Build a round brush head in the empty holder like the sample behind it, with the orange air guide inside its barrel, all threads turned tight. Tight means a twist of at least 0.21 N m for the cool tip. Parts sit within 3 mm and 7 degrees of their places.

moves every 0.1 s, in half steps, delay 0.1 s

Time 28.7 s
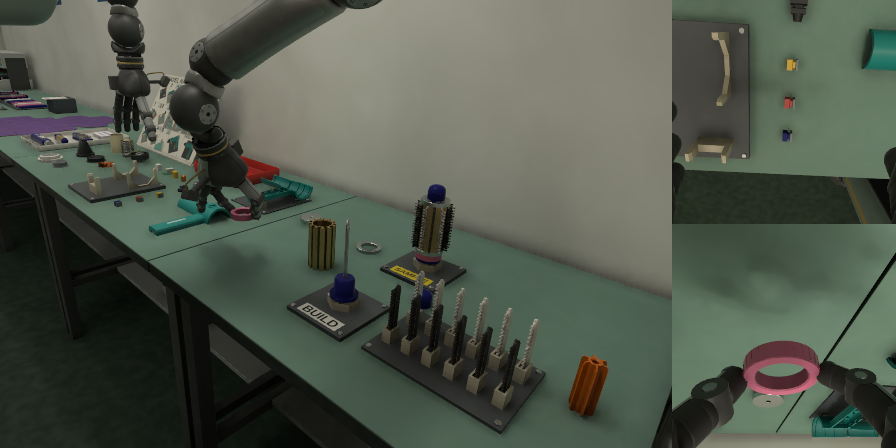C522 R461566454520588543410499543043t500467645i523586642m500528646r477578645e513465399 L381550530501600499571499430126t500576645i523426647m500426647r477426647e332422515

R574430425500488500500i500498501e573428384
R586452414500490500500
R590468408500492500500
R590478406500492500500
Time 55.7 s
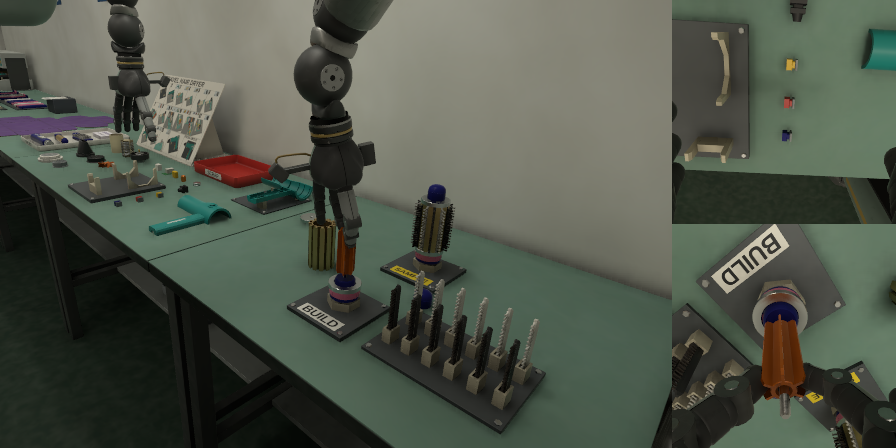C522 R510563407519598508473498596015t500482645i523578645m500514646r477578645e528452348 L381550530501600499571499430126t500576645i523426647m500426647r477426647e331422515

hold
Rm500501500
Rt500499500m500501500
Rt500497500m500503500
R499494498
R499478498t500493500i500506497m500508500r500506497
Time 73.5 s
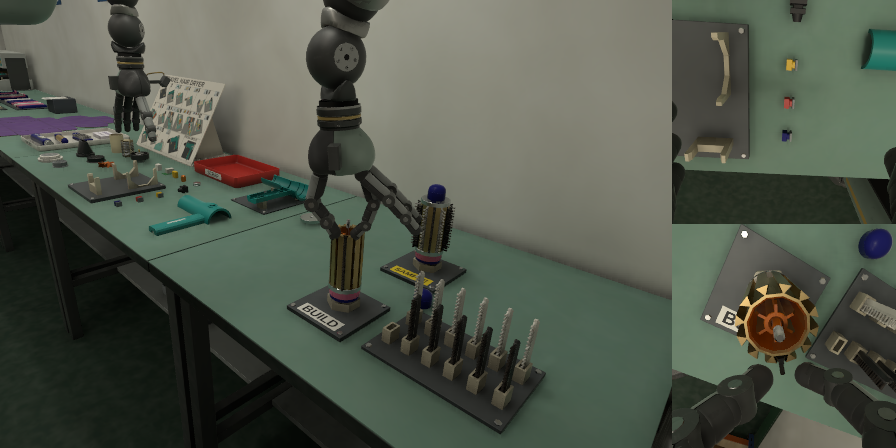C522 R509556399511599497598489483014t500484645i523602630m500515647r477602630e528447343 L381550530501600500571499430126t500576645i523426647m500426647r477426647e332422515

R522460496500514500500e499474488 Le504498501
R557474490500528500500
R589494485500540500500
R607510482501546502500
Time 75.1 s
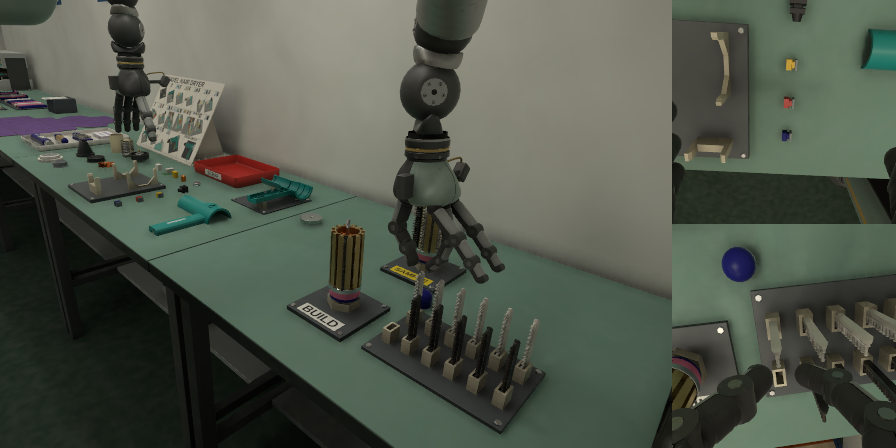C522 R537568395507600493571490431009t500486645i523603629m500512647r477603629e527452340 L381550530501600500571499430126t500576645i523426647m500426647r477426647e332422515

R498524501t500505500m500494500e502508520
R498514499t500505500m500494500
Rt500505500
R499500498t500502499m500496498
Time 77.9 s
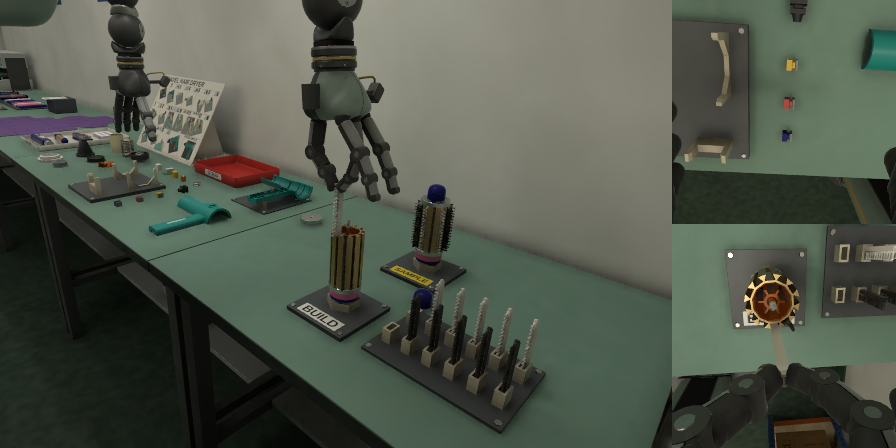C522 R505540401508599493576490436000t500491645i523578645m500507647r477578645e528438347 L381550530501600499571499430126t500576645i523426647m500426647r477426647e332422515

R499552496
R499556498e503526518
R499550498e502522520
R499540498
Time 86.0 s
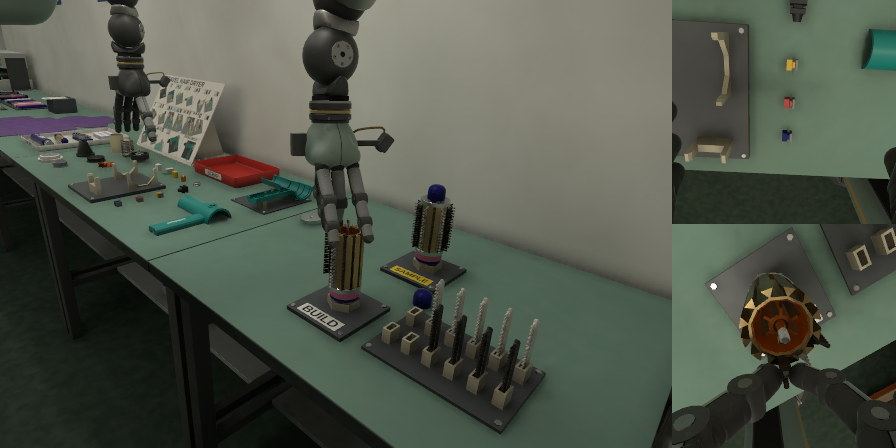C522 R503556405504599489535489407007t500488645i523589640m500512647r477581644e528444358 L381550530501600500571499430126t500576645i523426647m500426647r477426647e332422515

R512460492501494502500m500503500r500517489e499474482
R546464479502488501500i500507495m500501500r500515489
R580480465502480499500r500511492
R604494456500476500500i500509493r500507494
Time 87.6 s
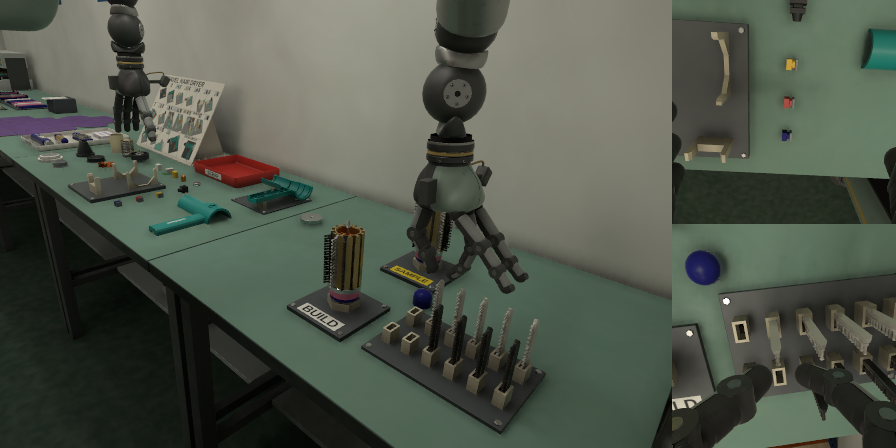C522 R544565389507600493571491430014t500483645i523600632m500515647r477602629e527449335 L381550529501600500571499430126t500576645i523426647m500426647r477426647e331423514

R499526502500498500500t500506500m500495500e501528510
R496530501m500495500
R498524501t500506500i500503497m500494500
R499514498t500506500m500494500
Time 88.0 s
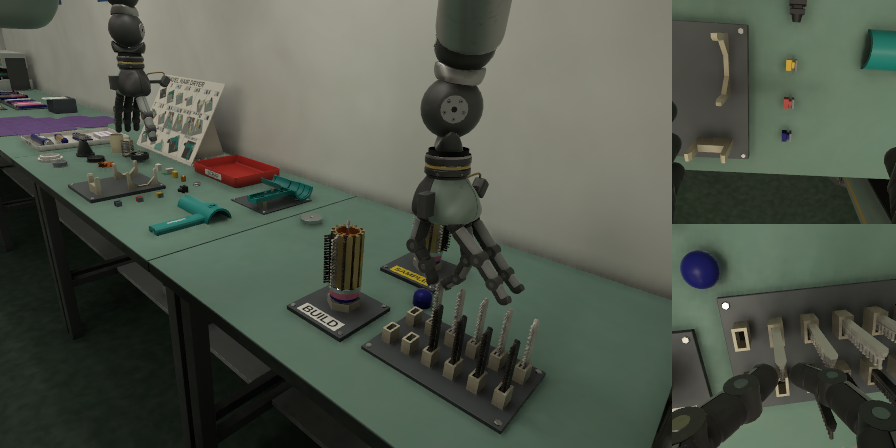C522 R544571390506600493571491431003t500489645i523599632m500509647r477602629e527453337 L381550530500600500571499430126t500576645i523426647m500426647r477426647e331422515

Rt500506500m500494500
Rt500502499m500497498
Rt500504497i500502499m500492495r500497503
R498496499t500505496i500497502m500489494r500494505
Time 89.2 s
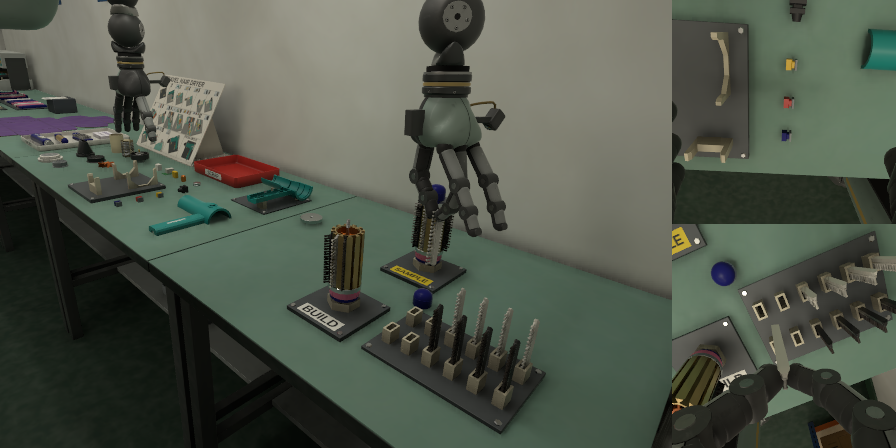C522 R533537394504600492534491406000t500491645i523584642m500508646r477588641e526441332 L381550529500600500571499430126t500576645i523426647m500426647r477426647e331422515

R391446549498552501500i500494503e505440561
R384468551498548501500r500497502e505452576
R389484548499546502500
R399496541499542502500
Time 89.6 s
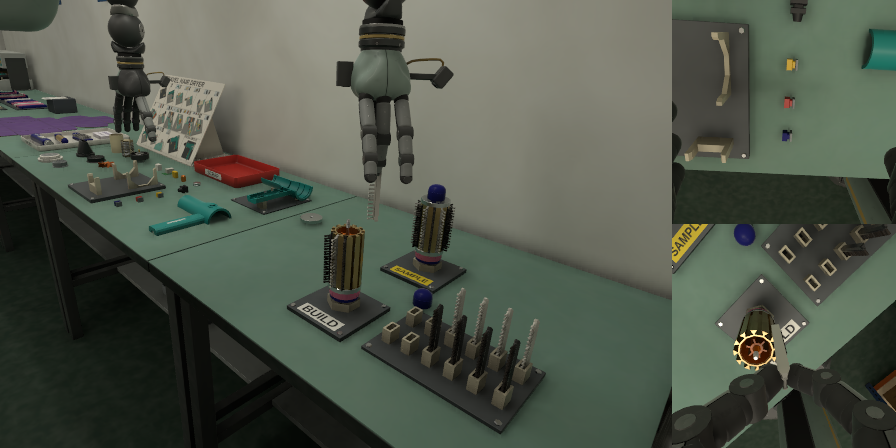C522 R512531404501600491503491400000t500491645i523579645m500508646r477585642e526431345 L381550530500600499571499430126t500576645i523426647m500426647r477426647e331423514

R433516527501534502500
R465528514501528502500i500498501r500501499
R487522504501516502500
hold
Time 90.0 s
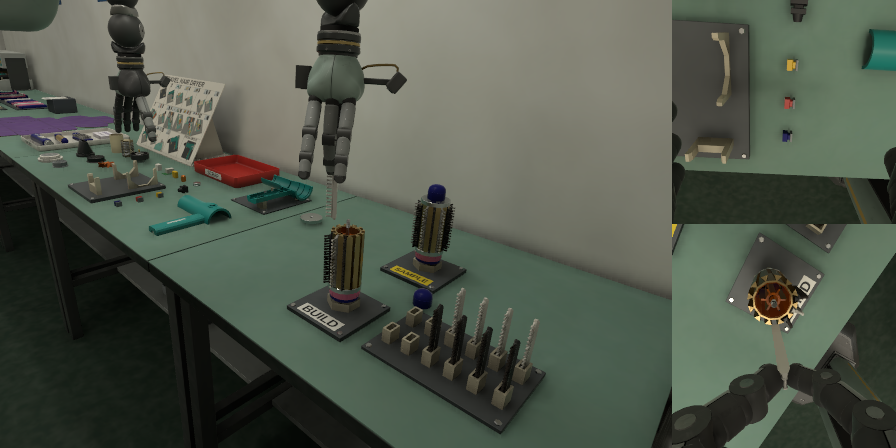C522 R503535408498600490483490402000t500491645i523578645m500508646r477584643e527434353 L381550530501600499571499430126t500576645i523426647m500426647r477426647e331423514

Rr500498501
hold
R499500498
R499508498
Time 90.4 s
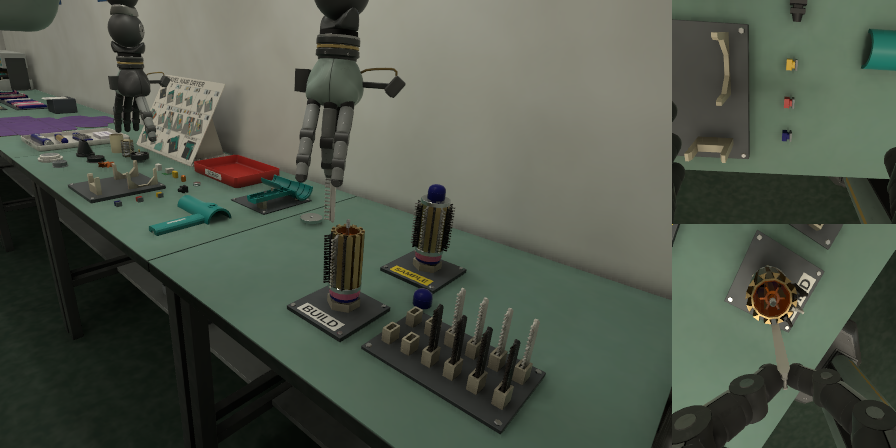C522 R503536408498600491483490402000t500491645i523578645m500508646r477583643e527434353 L381550530501600500571499430126t500576645i523426647m500426647r477426647e331423514

R499514498499500498500
R499518498
R499520498500500500500
R498528499
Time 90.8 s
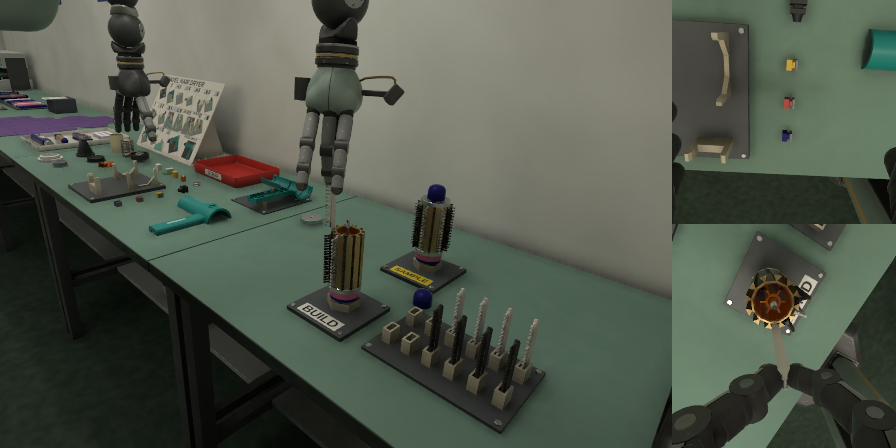C522 R503539408499600490483490402000t500491645i523578645m500508646r477583643e528436354 L381550530501600500571499430126t500576645i523426647m500426647r477426647e331423514

R499536498
R499548498e502520516
R499556496
R499552498
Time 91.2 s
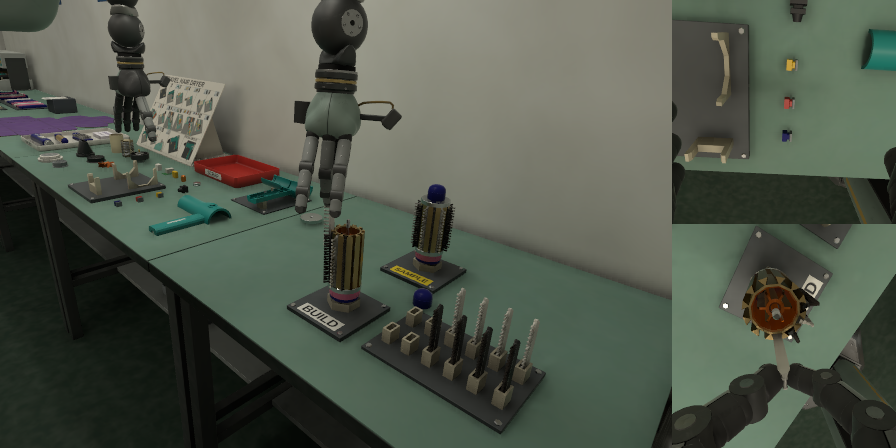C522 R503551408498599490483490402000t500491645i523578645m500508646r477583643e528441357 L381550530501600500571499430126t500576645i523426647m500426647r477426647e331423514

R499542498
R499524498
hold
hold
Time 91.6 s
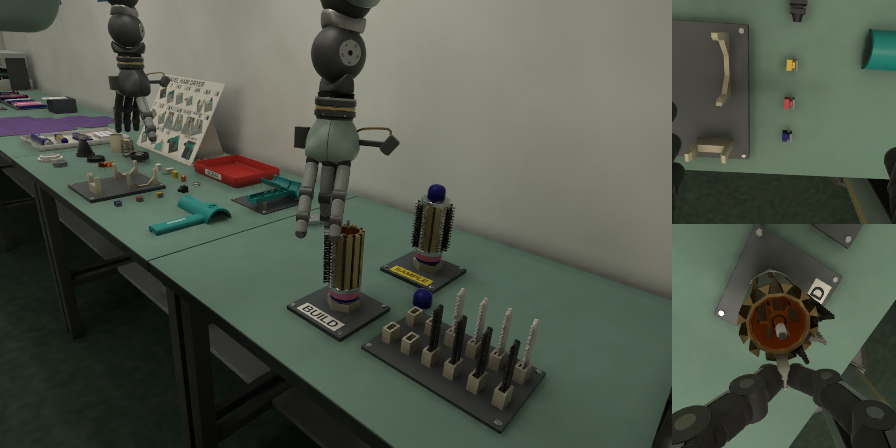C522 R503556408499599490483490402000t500491645i523578645m500508646r477583643e528444359 L381550530501600500571499430126t500576645i523426647m500426647r477426647e331423514

hold
R499502498t500503499m500495498
R499504498t500501500m500499500
Rt500499500m500501500
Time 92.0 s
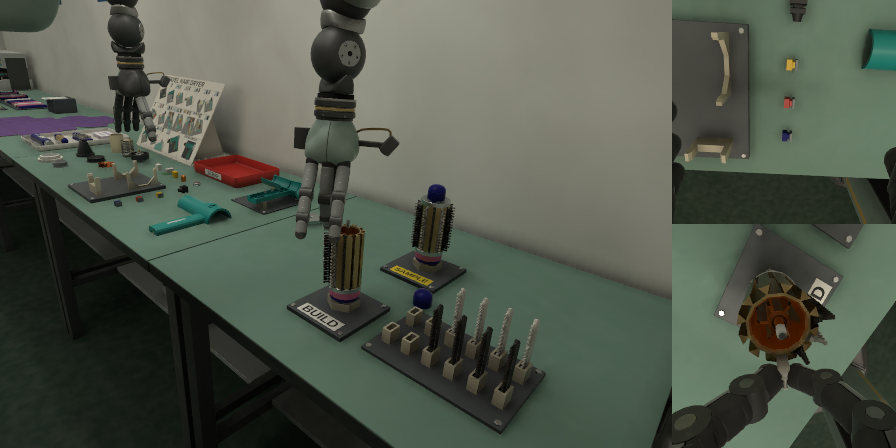C522 R503556408499599490483490402000t500490645i523578645m500509647r477583643e528445359 L381550530501600500571499430126t500576645i523426647m500426647r477426647e331423514

hold
Rt500499500m500501500
Rt500498500
Rt500494499i500502499m500505499r500501499
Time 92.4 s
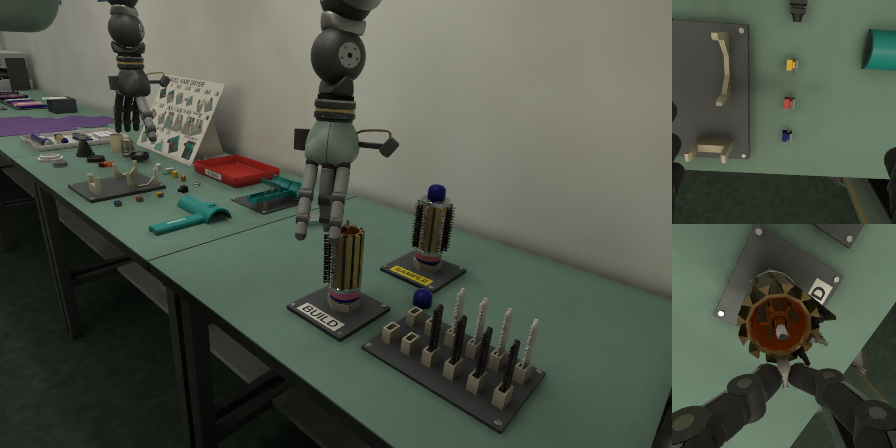C522 R503556408499600490483490402003t500489645i523578645m500510647r477583643e528445359 L381550530501600500571499430126t500576645i523426647m500426647r477426647e331423514

R499490498t500494500i500513493r500510494
R501468498500496500500i500516491m500505500r500513492
R513456486500484500500i500516491r500513491
R540468458500464500500i500513491r500509493
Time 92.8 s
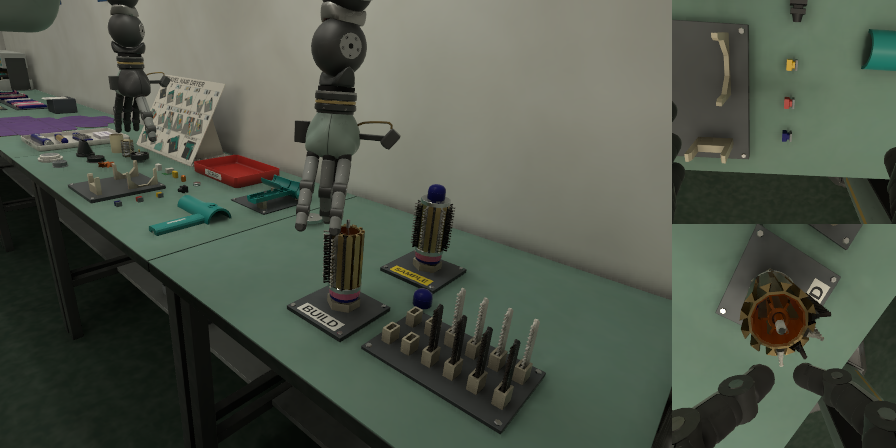C522 R504551408499599490488490401013t500484645i523592638m500514646r477594636e528442356 L381550530501600499571499430126t500576645i523426647m500426647r477426647e331423514

R565490430500450500500i500510492e497486424
R583510412500444500500i500507494e494500404
R590522408500442500500e488522391
R592526406500442500500e480534393
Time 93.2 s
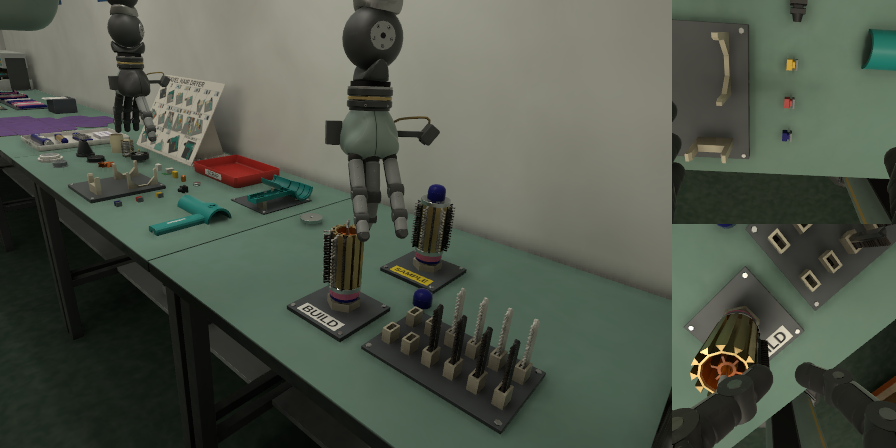C522 R523553389503600491532490406014t500484645i523601630m500515647r477595636e527442336 L381550530501600500571499430126t500576645i523426647m500426647r477426647e331423514

R587530409500442500500i500501499e476536401
R577536420502446499500i500501499e475534420
R559542438500452500500e482528451 Le505502503
R535544463499460498500e493518483
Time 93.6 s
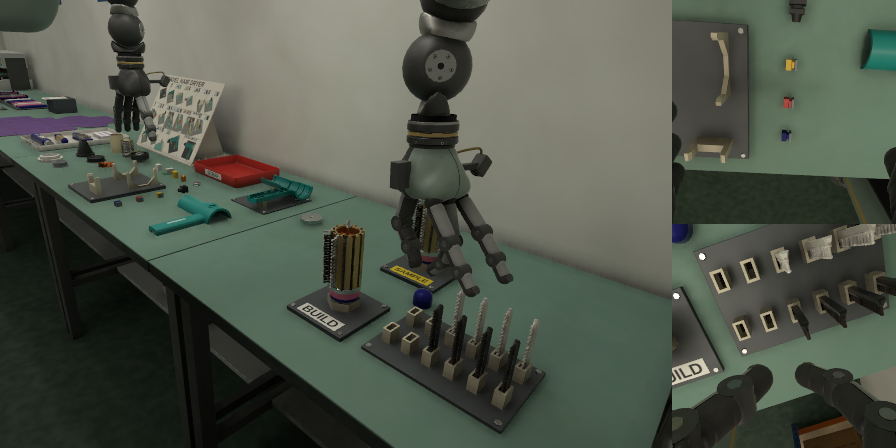C522 R537560374505600492561491422014t500484645i523602629m500515647r477595636e521449318 L381550529500600500571499430126t500576645i523426647m500426647r477426647e331423514

R515534486499472498500e499510498
R503518497e503504503
hold
R498498499502500499500
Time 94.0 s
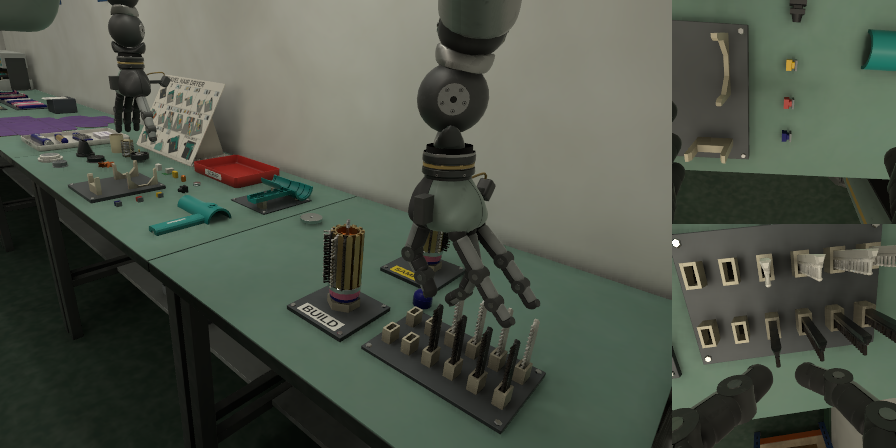C522 R539565373507599493571490430014t500484645i523602629m500515647r477595636e521451318 L381550530500600500571499430126t500576645i523426647m500426647r477426647e331423514

hold
R498498499
hold
hold
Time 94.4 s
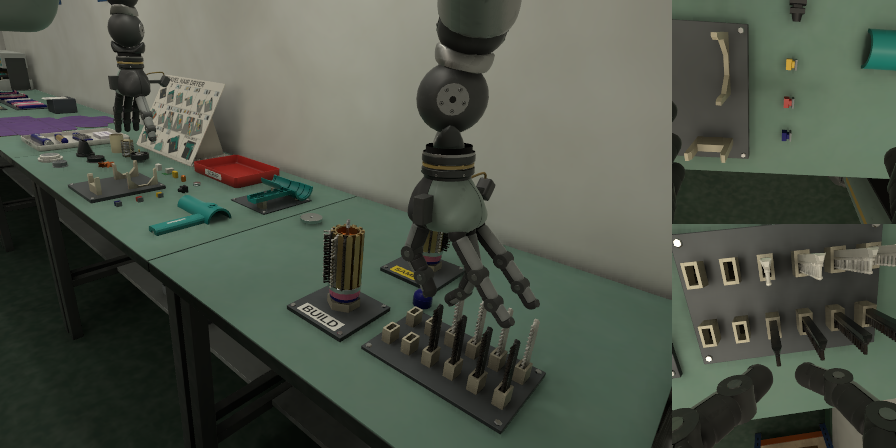C522 R539565372507600494571490430014t500484645i523602629m500515647r477595636e521451318 L381550529500600500571499430126t500576645i523426647m500426647r477426647e331423514

R499498502
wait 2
R498498499
hold
R498500499t500501500m500499500r500508493
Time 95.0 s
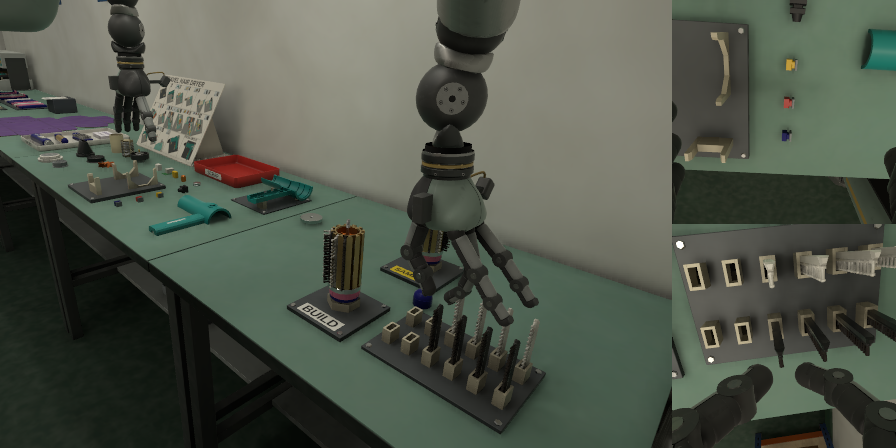C522 R539565373507600493571490430014t500484645i523602629m500515647r477595636e521451318 L381550529500600500571499430126t500576645i523426647m500426647r477426647e331423514

R498510499500498500500t500505500m500495500
R499524498
R499530498t500505500m500495500
R499528496500498500500t500505500m500495500
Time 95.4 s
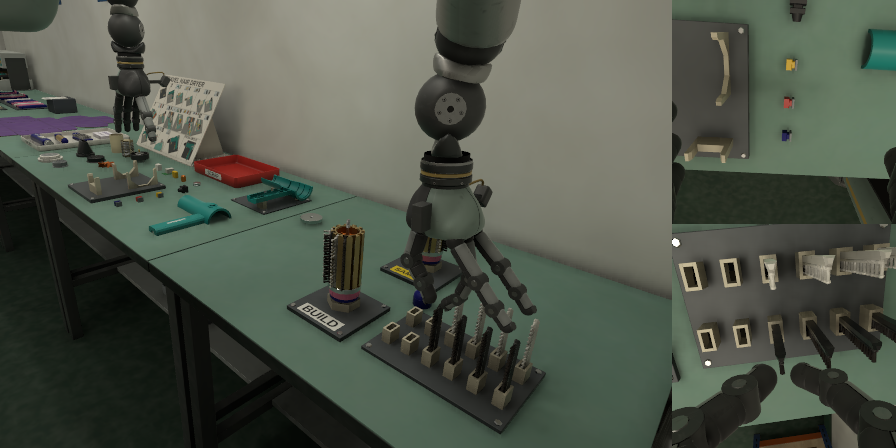C522 R539570373507600493571490431005t500488645i523602629m500510647r477599632e522452320 L381550529500600500571499430126t500576645i523426647m500426647r477426647e331423514

R499516496t500505500m500495500
Rt500505500m500495500
Rt500502499m500497498
Rt500504498i500496503m500492496r500501499
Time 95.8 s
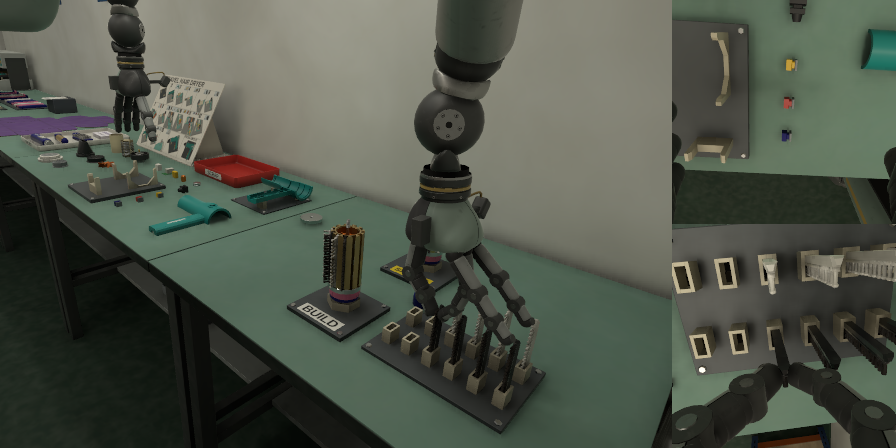C522 R539571372507600493572490431000t500491646i523602629m500509648r477599632e522453321 L381550529500600500571499430126t500576645i523426647m500426647r477426647e331423514

R498500501t500505496i500494505m500489494r500497503
Rt500506497i500494505m500490495r500494505
R498490499t500507497i500494505m500489495r500493505
R498470499i500494505m500490496r500494505
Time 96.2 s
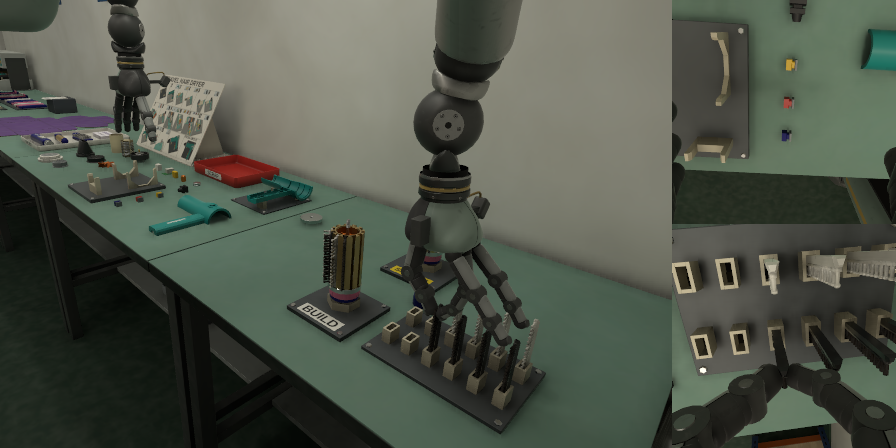C522 R539571373507600493572490431000t500491644i523596634m500507646r477595636e522453320 L381550530500600500571499430126t500576645i523426647m500426647r477426647e331423514

R499448498500506500500i500493505r500495503
R500428500500522500500t500506498i500493504r500495503
R495410505500540500500i500493504r500495503
R485398514498556501500i500493504r500494503
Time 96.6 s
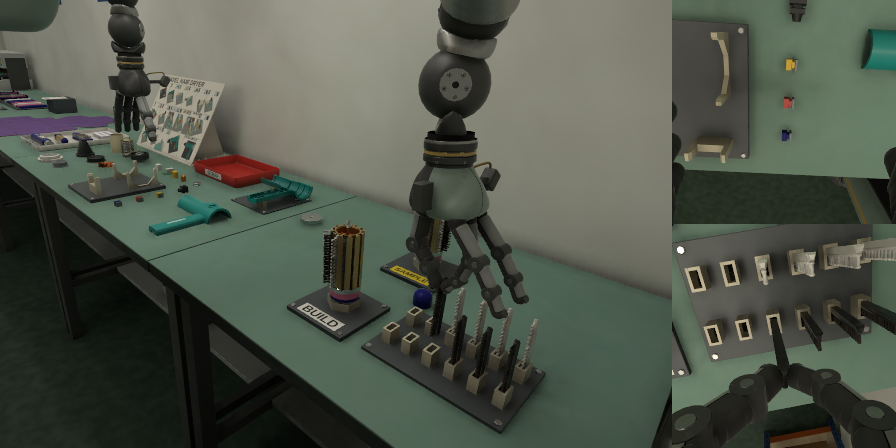C522 R539556373506600493560491421000t500491645i523588640m500508646r477588640e520449315 L381550529500600500571499430126t500576645i523426647m500426647r477426647e331423514

R473394530498570501500i500493504r500494503
R454404552498576501500i500493504e517464537
R437426572499576502500i500494503r500495502e524446564
R426450583498572501500e526444586
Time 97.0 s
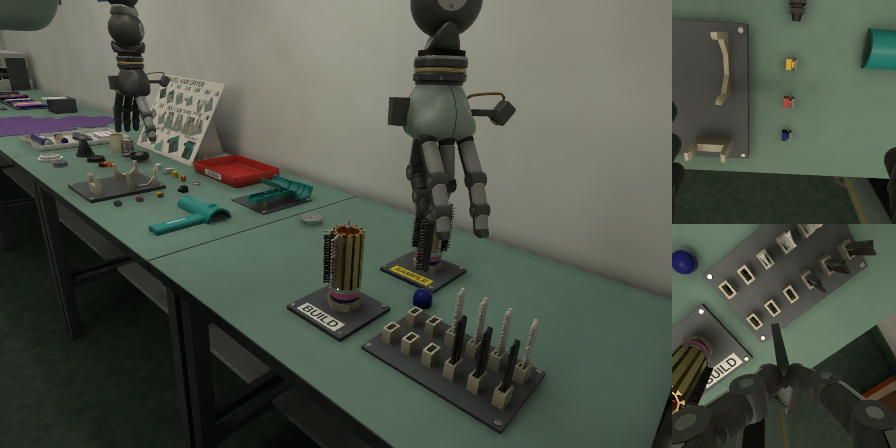C522 R528535385500600491504491401000t500491645i523580644m500508646r477581643e522441322 L381550529500600500571499430126t500576645i523426647m500426647r477426647e331423515

R420468591498568501500i500497501r500495502e524450599
R419478589500564500500e517460599
R421484587500562500500e512470596
R428496576501558502500e508486587
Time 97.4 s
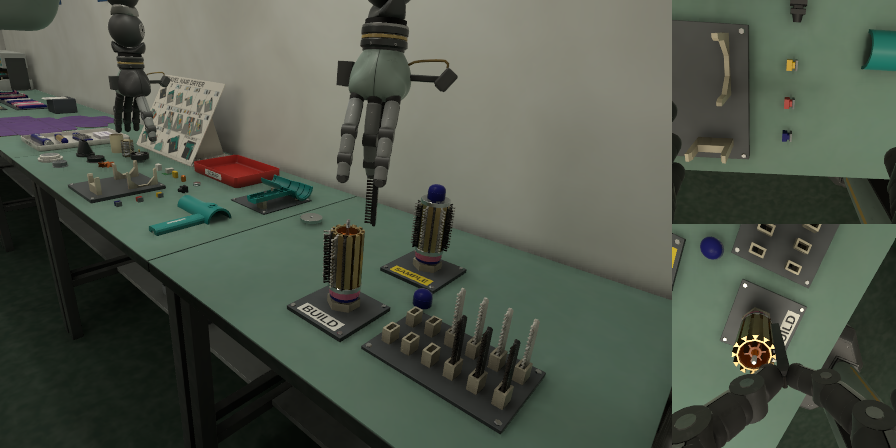C522 R511531405497600491459490409000t500491645i523578645m500508646r477578645e526432342 L381550530501600500571499430126t500576645i523426647m500426647r477426647e331423514

R442508560501552502500
R465522537501542502500
R485526515502530499500
R498514501
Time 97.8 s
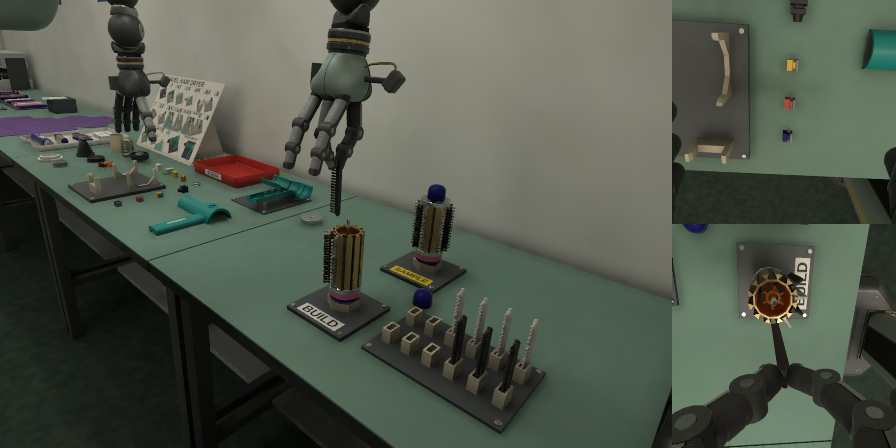C522 R504536412494600493436491424000t500491645i523578645m500508646r477577645e527434353 L381550530501600499571499430126t500576645i523426647m500426647r477426647e331423514

hold
R499500496501500502500
hold
hold
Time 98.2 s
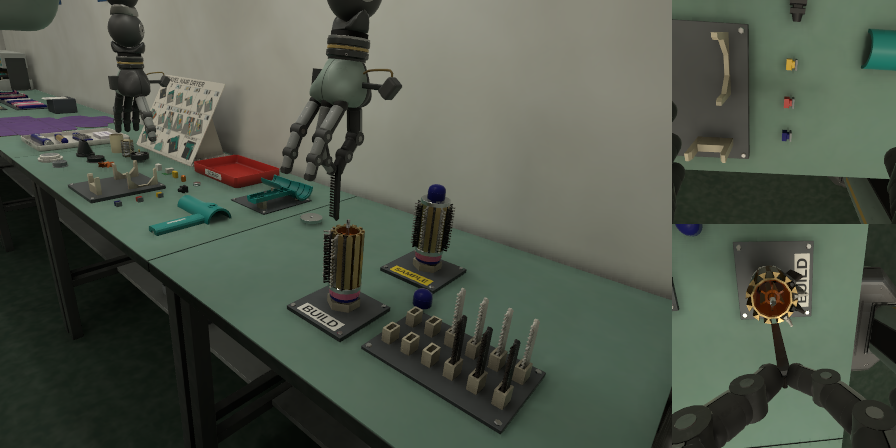C522 R504536412493600493436490424000t500491645i523578645m500508646r477577645e527435353 L381550530501600500571499430126t500576645i523426647m500426647r477426647e331423514

hold
hold
R501498496
R500498494
hold
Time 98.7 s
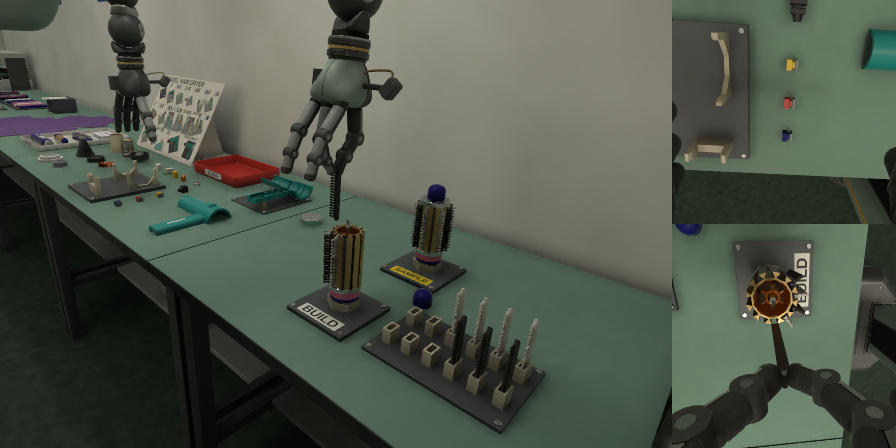C522 R504536412493600493436490424000t500491645i523578645m500508646r477577645e527435352 L381550530501600500571499430126t500576645i523426647m500426647r477426647e331423514

hold
hold
R502506499
R502514501
R500518500498502501500
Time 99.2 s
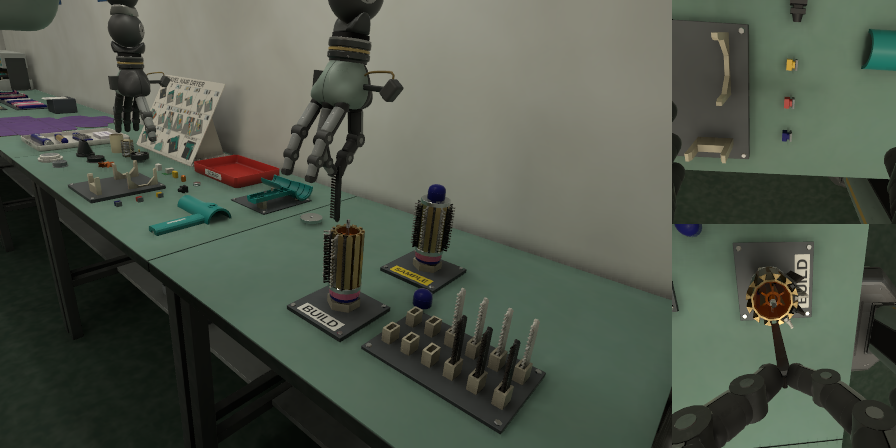C522 R505537412493600493436490424000t500491645i523578645m500508646r477577645e527435353 L381550530501600500571499430126t500576645i523426647m500426647r477426647e331423514

R498520499
R499530498500500500500
R499542498
R499550498
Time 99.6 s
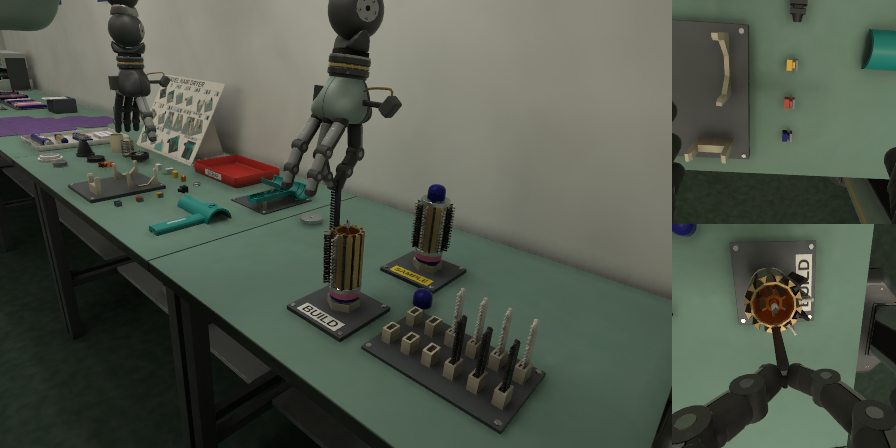C522 R505545412493599492435489424000t500491645i523578645m500508646r477577645e528439355 L381550530501600500571499430126t500576645i523426647m500426647r477426647e331423514

R499556498
R499550496
R499540496e500516515
R498520499
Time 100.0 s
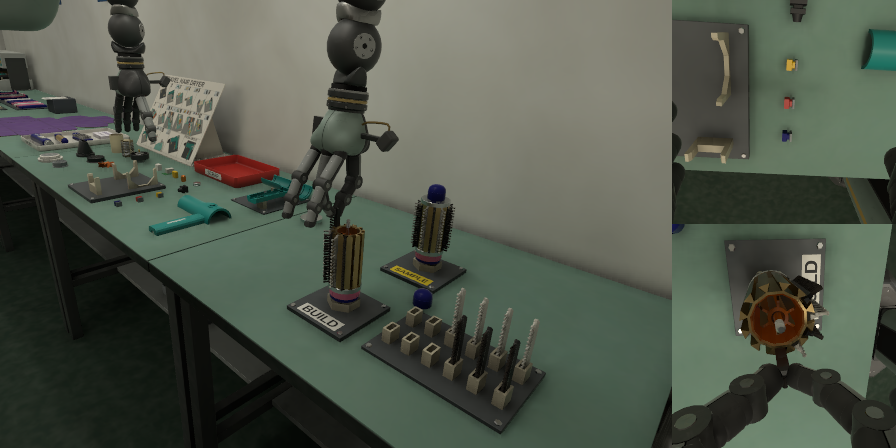C522 R505555412493599492435489424000t500491645i523578645m500508646r477577645e528444358 L381550530501600500571499430126t500576645i523426647m500426647r477426647e331423514

R499506498
hold
hold
R499500498t500505498m500492497
R499502498t500502499m500497499
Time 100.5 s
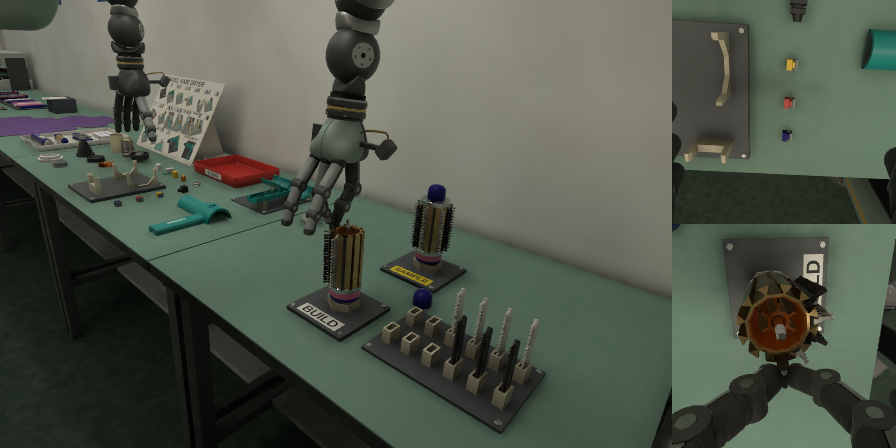C522 R505556412493599492435490424000t500491645i523578645m500508646r477577645e528445358 L381550530501600500571499430126t500576645i523426647m500426647r477426647e331423514

R499502498t500499500m500501500
hold
R499500498t500499500m500501500
Rt500499500
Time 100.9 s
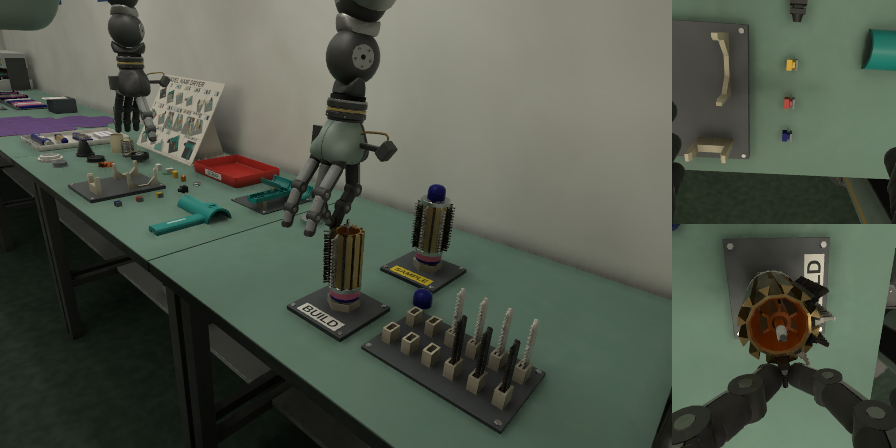C522 R505556412493599492435490424002t500490645i523578645m500509647r477577645e528445358 L381550530501600500571499430126t500576645i523426647m500426647r477426647e331423515

Rt500497500m500503500
R499490498500502500500t500494500i500508496m500505500r500508496
R499470498500506500500i500516491r500514493
R511456487500518500500i500517491r500518490
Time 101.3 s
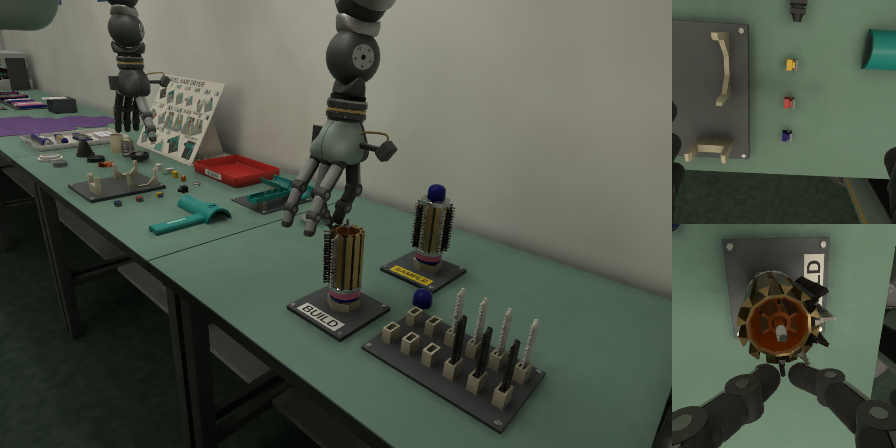C522 R505554412493599492434490426010t500485645i523584642m500513647r477583642e528444357 L381550530501600499571499430126t500576645i523426647m500426647r477426647e331423514

R536462457500542500500i500516490r500516490
R560480431500558500500i500511492r500512491
R577500412500564500500i500507494r500508494
R586512405500564500500
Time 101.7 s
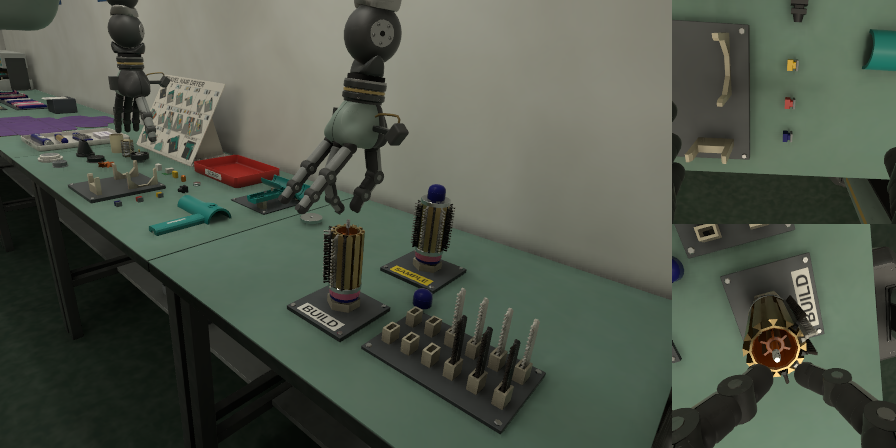C522 R514549402491599495414490450013t500484645i523599632m500514647r477599632e527443338 L381550530501600499571499430126t500576645i523426647m500426647r477426647e331423514

R587516403499566498500r500503497e476514399
R587516403499568498500i500503497e471510413
R585516403499568498500
R585516403499566498500
